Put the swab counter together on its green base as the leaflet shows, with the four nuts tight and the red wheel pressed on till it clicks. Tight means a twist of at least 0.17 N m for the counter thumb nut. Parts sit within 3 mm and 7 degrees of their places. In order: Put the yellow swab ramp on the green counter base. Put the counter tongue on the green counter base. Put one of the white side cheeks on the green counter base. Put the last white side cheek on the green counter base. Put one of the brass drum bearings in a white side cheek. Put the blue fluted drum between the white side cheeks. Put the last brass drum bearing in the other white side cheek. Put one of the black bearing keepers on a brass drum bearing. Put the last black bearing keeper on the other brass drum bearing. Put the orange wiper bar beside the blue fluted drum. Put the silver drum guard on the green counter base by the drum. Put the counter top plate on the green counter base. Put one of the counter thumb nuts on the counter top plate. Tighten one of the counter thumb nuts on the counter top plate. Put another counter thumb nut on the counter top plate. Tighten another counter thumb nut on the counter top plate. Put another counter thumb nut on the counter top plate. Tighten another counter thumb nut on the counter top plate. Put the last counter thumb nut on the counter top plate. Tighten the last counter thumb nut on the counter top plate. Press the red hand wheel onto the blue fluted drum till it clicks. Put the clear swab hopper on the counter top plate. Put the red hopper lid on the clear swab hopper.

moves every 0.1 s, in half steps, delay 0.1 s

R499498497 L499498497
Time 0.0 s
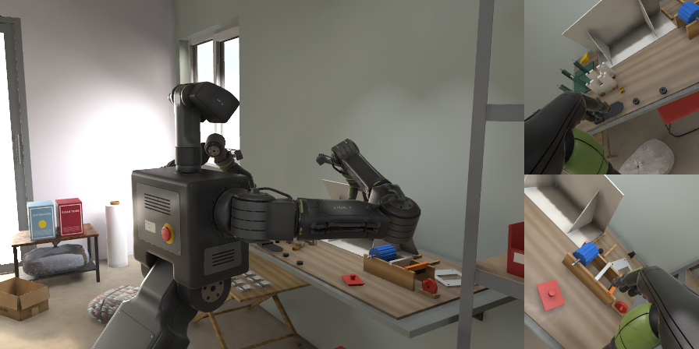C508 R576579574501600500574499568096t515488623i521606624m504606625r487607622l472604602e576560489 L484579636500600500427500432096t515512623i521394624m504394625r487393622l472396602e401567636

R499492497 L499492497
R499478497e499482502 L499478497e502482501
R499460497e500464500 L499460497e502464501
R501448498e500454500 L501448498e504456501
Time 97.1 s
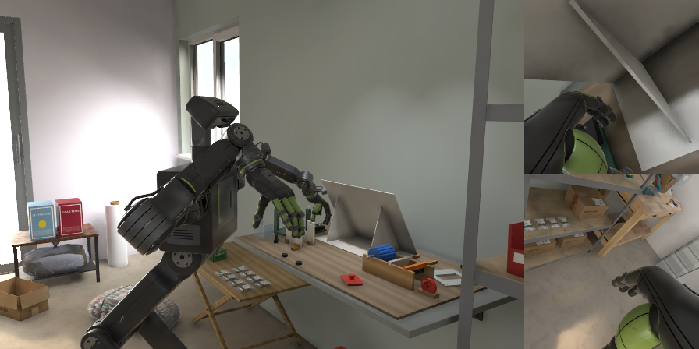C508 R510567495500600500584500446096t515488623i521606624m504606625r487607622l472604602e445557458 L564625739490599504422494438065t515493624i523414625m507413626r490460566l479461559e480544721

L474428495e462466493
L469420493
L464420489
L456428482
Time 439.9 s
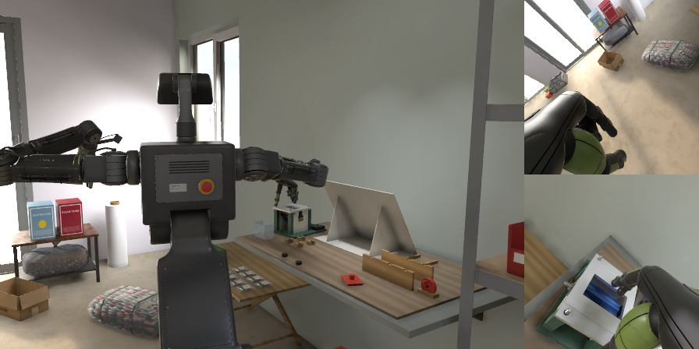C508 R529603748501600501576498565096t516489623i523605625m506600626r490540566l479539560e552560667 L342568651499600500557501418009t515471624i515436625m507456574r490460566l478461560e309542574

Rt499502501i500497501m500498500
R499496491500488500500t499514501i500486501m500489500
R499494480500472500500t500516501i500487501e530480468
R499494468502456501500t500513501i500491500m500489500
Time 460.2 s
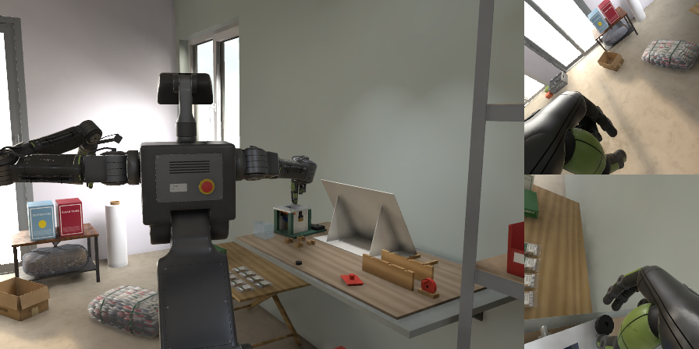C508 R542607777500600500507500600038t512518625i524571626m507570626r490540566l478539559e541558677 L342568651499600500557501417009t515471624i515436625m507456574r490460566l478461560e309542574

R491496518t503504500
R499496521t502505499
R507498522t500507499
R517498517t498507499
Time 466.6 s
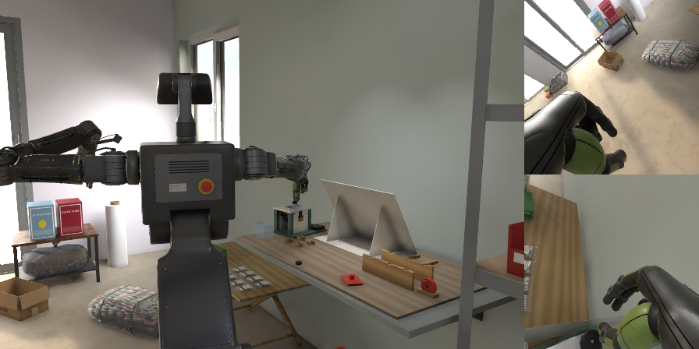C508 R545607782500600500507500600023t515533622i524571626m507570626r490540566l478539559e532557684 L342568651499600500557501418009t515471624i515436625m507456574r490460566l478461560e309542574

R489500471t499489502
R480498478t501489502
R473498486t503492501
R474498497t504496501
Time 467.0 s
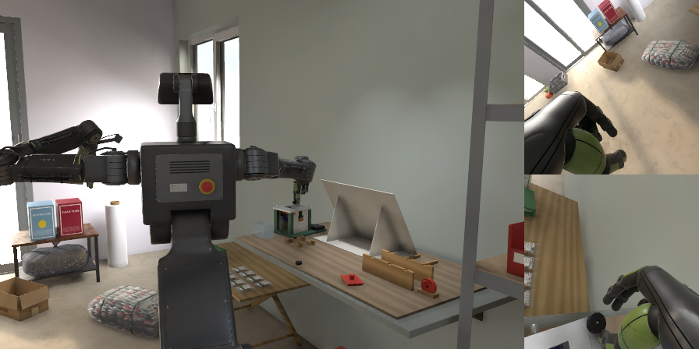C508 R544607777500600500507500600033t510522624i524571626m507570626r490540566l478539559e541558678 L342568651499600500556501417009t515471624i515436625m507456574r490460566l478461560e309542574

R476498506t504499501
R482496515t502503500
R489496519t502505500
R498496523t501507499
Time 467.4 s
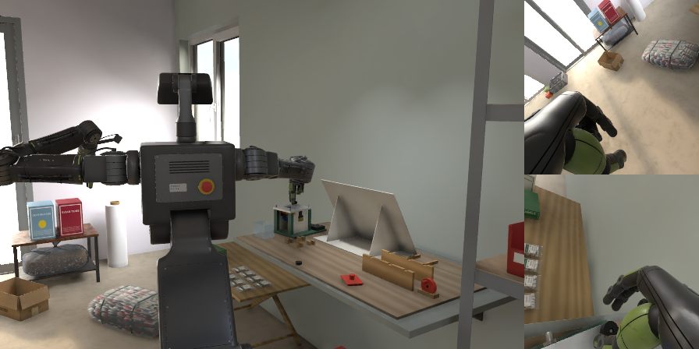C508 R539608778500600500507500600038t515517625i524571626m507570626r490540566l478539559e539558679 L342568651499600500557501418009t515471624i515436625m507456574r490460566l478461560e309542574

R508498524t500508499
R519498519t499509499
R528498510t497508499
R533498497t495505499
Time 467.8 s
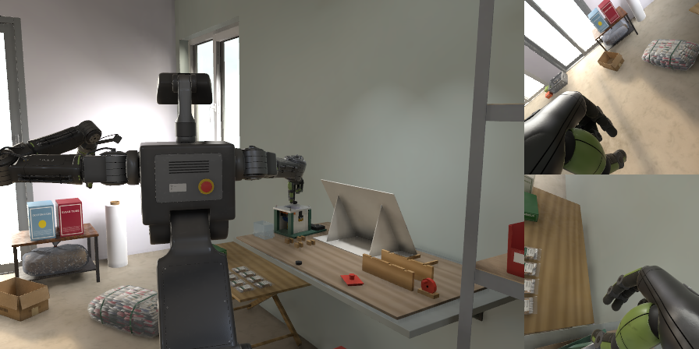C508 R540607784499600500507500600033t519523625i524571626m507570626r490540566l478539559e530557685 L342568651499600500557501418009t515471624i515436625m507456574r490460566l478461560e309542574

R531500486t494501499
R526500475t495497500
R513500469t496494501
R501500468t498491501
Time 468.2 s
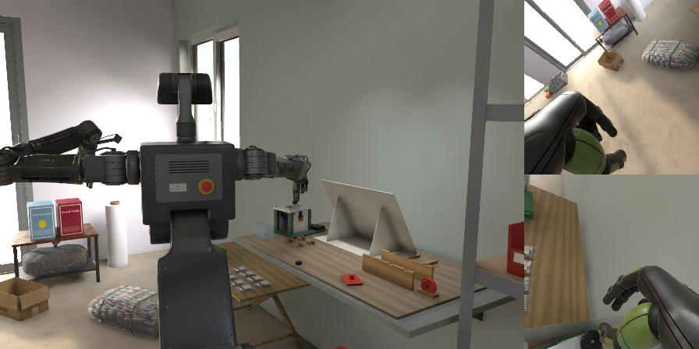C508 R545607782500600500507500600023t514532623i524571626m507570626r490540566l478539559e533556684 L342568651499600500557501418009t515471624i515436625m507456574r490460566l478461560e309542574

R489498473t500491501
R480496474t502492501
R476496472t504494501
R483496481
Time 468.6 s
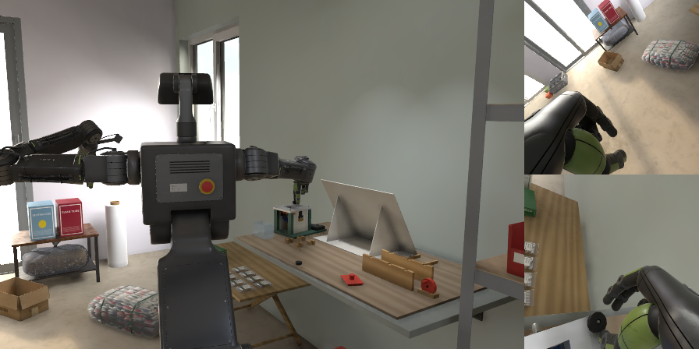C508 R544607776500600500507500600033t511523624i524571626m507570626r490540566l478539559e542558677 L342568651499600500556501417009t515471624i515436625m507456574r490460566l478461560e309542574

R495498492499500502500t502501501
Rt501503500
hold
R499496497500498500500
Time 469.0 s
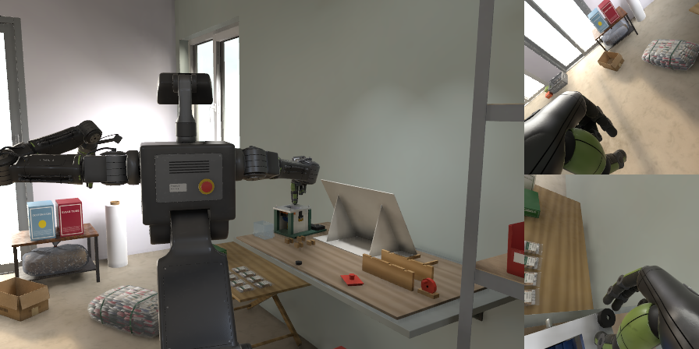C508 R542607774500600500507500600034t515521625i524571626m507570626r490540566l478539559e544559675 L342568651499600500557501418009t515471624i515436625m507456574r490460566l478461560e309542574

R497496497500488500500
R498496495503478499500
R498496495501476498500
R498496495500480500500
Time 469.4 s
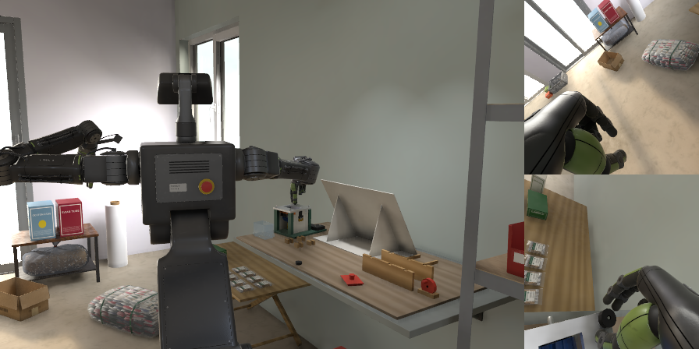C508 R542607774500600500498500600032t515523624i524571626m507570626r490540566l478539559e544559675 L342568651499600500557501418009t515471624i515436625m507456574r490460566l478461560e309542574

hold
R499498497
hold
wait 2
Rt500505500i500494500m500494500
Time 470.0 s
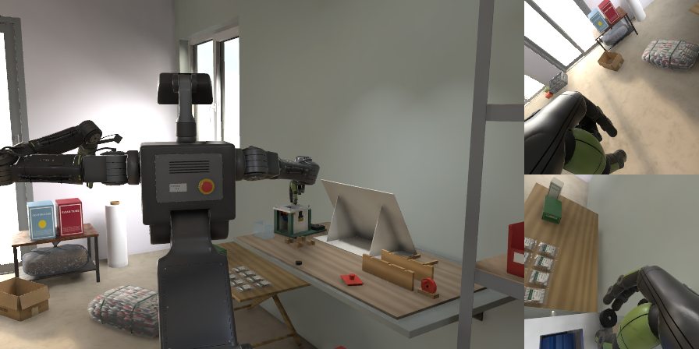C508 R541607774500600500489500599032t515523624i524571626m507570626r490540566l478539559e544559675 L342568651499600500557501418009t515471624i515436625m507456574r490460566l478461560e309542574

R499498497
Rt500505500i500494500m500494500
Rt500504500i500494500m500499499
Rt500504500i500494500
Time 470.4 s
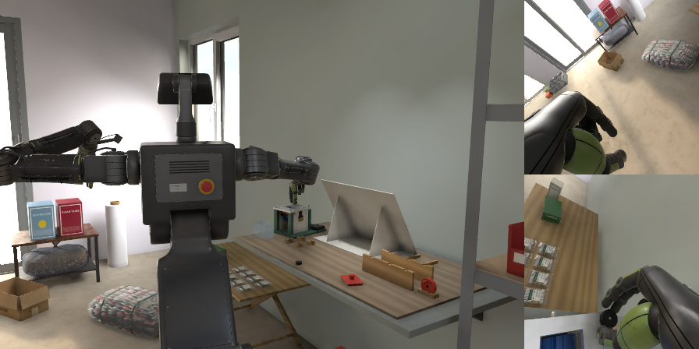C508 R541607774500600500489500599022t515528624i524564626m507566626r490540566l478539559e544559675 L342568651499600500557501418009t515471624i515436625m507456574r490460566l478461560e309542574

Rt500504500i500494500
R499496497t500504500
Rt500506498i499496498m499496498
Rt501517494i498490496m499490496r500500497l501501498
Rt503527489i497485494m499485494
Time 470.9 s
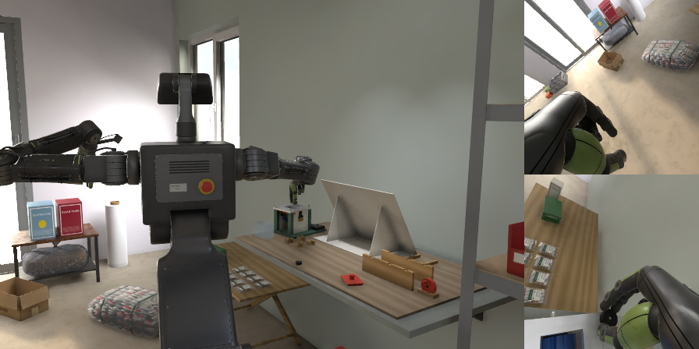C508 R541607774500600500490500599017t515531624i524560626m506566625r490540566l478539559e544559675 L342568651499600500557501418009t515471624i515436625m507456574r490460566l478461560e309542574

Rt503529488i497485494m499485494r500500497l501501497
R501496498501500498500m500485494r500500497
Rm500485494r500500497l500500498
Rt503528488r500500497l500500498
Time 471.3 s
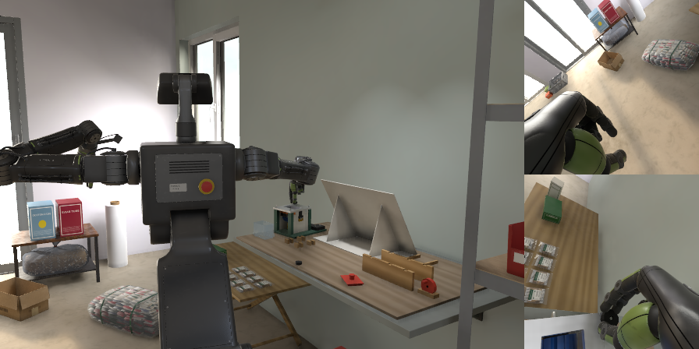C508 R541607774500600500489500599014t515533624i524558625m506565625r490540562l479540556e544559675 L342568651499600500557501418009t515471624i515436625m507456574r490460566l478461560e309542574

Rr500500497l500500498
R501496498500502500500
R501496498500514500500r500501497l500501498
R501496498500528500500
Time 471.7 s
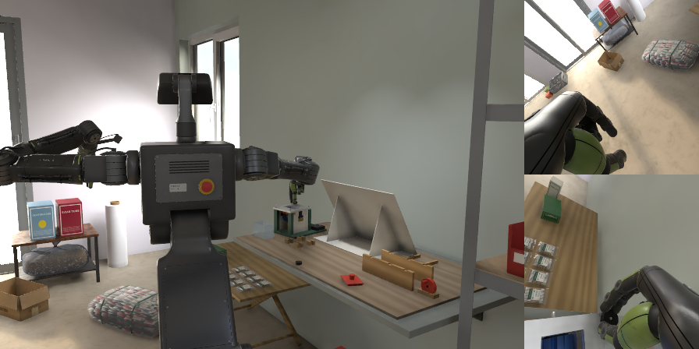C508 R541607774500600500491500600014t515533624i524558625m507565625r491540559l479540554e544559675 L342568651499600500557501418009t515471624i515436625m507456574r490460566l478461560e309542574

R501498498500536500500
R501498498500538500500r499501499l500501498
R501498496500538500500
R501498496500538500500
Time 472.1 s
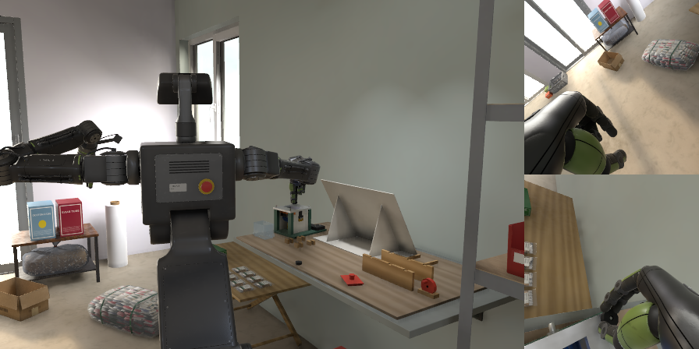C508 R541607774501600500517500599014t515533624i524558625m507565625r490541557l478541552e545559674 L342568651499600500557501418009t515471624i515436625m507456574r490460566l478461560e309542574

R501500496500532500500r500501499
R499500496499526502500
R499500496499524502500
R499502496498524499500
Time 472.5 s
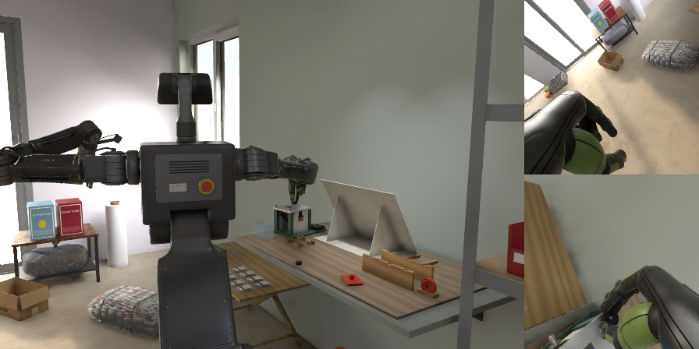C508 R541607774500600501539499592013t515533624i524558625m507566625r490542556l478542551e543559675 L342568651499600500557501418009t515471624i515436625m507456574r490460566l478461560e309542574

R500502494498524499500
R500502494498524499500
R500502494498522499500
R500500494497522501500
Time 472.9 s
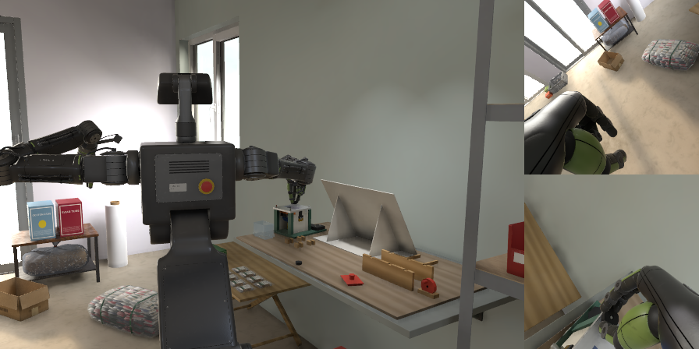C508 R541607775501600501554499584013t515534623i524558625m507566625r490542556l478542551e541559677 L342568651499600500557501418009t515471624i515436625m507456574r490460566l478461560e309542574

R500500494497524501500
R500502494498524499500m499483493r500501500
R500502494498524499500
R501502492497524501500
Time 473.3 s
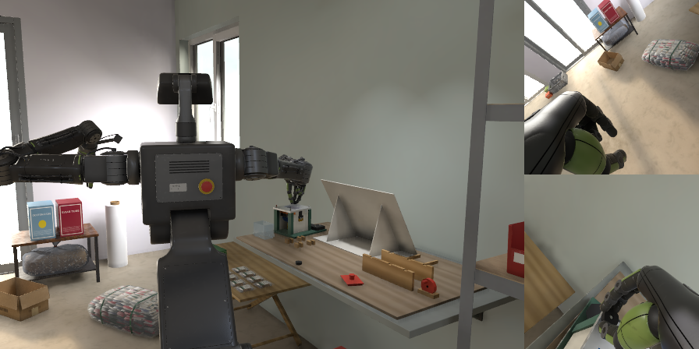C508 R541607775501600501568499573014t515534623i524558625m507566625r490543556l478542551e538559680 L342568651499600500557501418009t515471624i515436625m507456574r490460566l478461560e309542574

R501500492497524501500
R501502492497524501500
R499502491498524499500
R499502491498524499500
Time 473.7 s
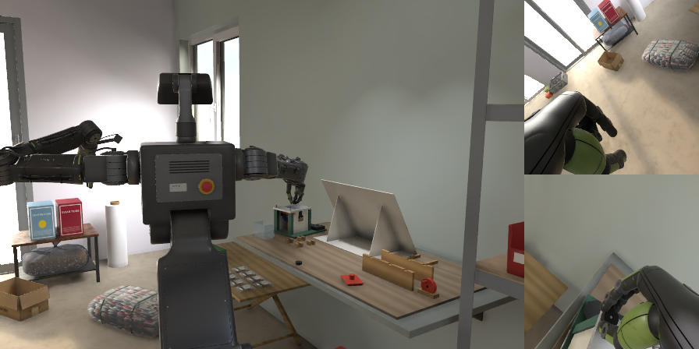C508 R541607775500600501580499560014t515534623i524559625m507566625r490543556l478542551e534559682 L342568651499600500557501418009t515471624i515436625m507456574r490460566l478461560e309542574

R499502491497524501500
R499502491497522501500
R499502491497514501500
hold
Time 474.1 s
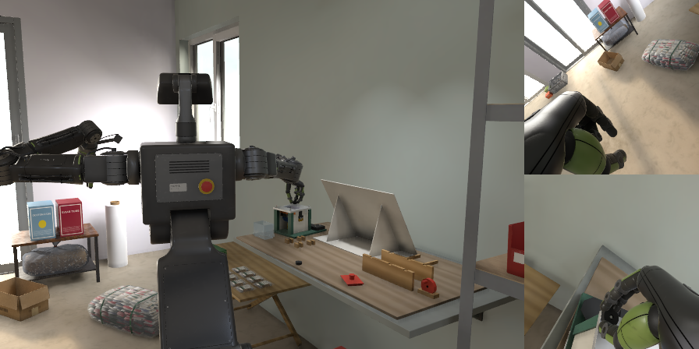C508 R541607775501600502588499547014t515534623i524559625m507566625r490543556l478542551e529559685 L342568651499600500557501418009t515471624i515436625m507456574r490460566l478461560e309542573

hold
R499496496500500500500
hold
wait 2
R499496497500500500500
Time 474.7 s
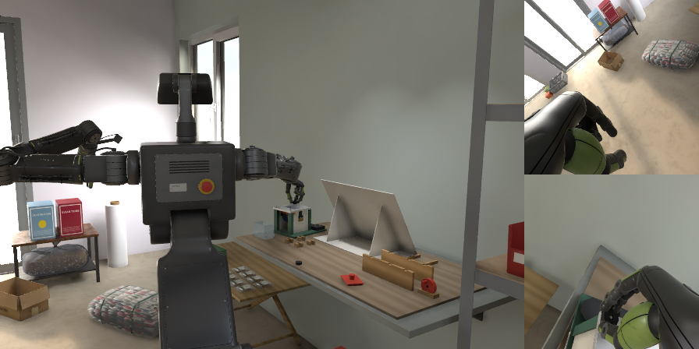C508 R541607775501600502589498546014t515534624i524558625m507566625r490543556l478542551e528559686 L342568651499600500557501418009t515471624i515436625m507456574r490460566l478461560e309542573

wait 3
R499498497500500500500
hold
hold
Rm499482492
hold
Rt502515495i498492497m499490496
Rt500501500i500499500m500499500
Rt500498500i500502500m500502500
Rt500497500i500504500m500504500
